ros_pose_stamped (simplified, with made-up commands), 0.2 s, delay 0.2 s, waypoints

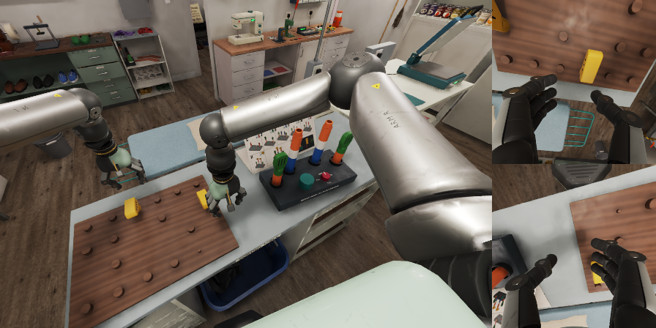R 479 -83 1029, 0 -1 -100, -3 100 -1, 54, tips 0 -36 145, 23 35 147, 0 36 147, -23 35 147. L 672 224 1053, 0 0 -100, -26 97 0, 54, tips 0 36 144, 23 -35 147, 0 -35 147, -23 -35 147. Base. Camera 132 -27 1599, 64 -23 -73, -33 -94 0
right_pose: {position: {x: 0.4789, y: -0.0827, z: 1.0294}, orientation: {x: 0.013, y: -1.000, z: 0.003, w: 0.002}}
right_gripper: {position: 0.0544}
right_thumb: {thumb_x: 0.0000, thumb_y: -0.0364, thumb_z: 0.1451}
right_index: {index_x: 0.0230, index_y: 0.0346, index_z: 0.1466}
right_middle: {middle_x: 0.0000, middle_y: 0.0357, middle_z: 0.1465}
right_ring: {ring_x: -0.0230, ring_y: 0.0348, ring_z: 0.1467}
left_pose: {position: {x: 0.6718, y: 0.2242, z: 1.0531}, orientation: {x: -0.130, y: 0.992, z: 0.002, w: 0.001}}
left_gripper: {position: 0.0538}
left_thumb: {thumb_x: 0.0000, thumb_y: 0.0361, thumb_z: 0.1445}
left_index: {index_x: 0.0230, index_y: -0.0347, index_z: 0.1467}
left_middle: {middle_x: 0.0000, middle_y: -0.0355, middle_z: 0.1466}
left_ring: {ring_x: -0.0230, ring_y: -0.0351, ring_z: 0.1465}
base: {forward: 0.0000, left: 0.0000, turn_left: 0.000}

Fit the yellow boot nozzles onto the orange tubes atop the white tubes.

right_pose: {position: {x: 0.5488, y: -0.0439, z: 1.0147}, orientation: {x: 0.017, y: -1.000, z: 0.003, w: 0.001}}
right_thumb: {thumb_x: 0.0000, thumb_y: -0.0373, thumb_z: 0.1451}
right_index: {index_x: 0.0230, index_y: 0.0343, index_z: 0.1468}
right_middle: {middle_x: 0.0000, middle_y: 0.0354, middle_z: 0.1465}
right_ring: {ring_x: -0.0230, ring_y: 0.0346, ring_z: 0.1468}
left_pose: {position: {x: 0.6697, y: 0.2624, z: 1.0103}, orientation: {x: -0.130, y: 0.991, z: 0.002, w: 0.001}}
left_gripper: {position: 0.0542}
left_thumb: {thumb_x: 0.0000, thumb_y: 0.0364, thumb_z: 0.1445}
left_index: {index_x: 0.0230, index_y: -0.0345, index_z: 0.1469}
left_middle: {middle_x: 0.0000, middle_y: -0.0351, middle_z: 0.1466}
left_ring: {ring_x: -0.0230, ring_y: -0.0354, ring_z: 0.1465}
base: {forward: 0.0000, left: -0.0004, turn_left: 0.000}
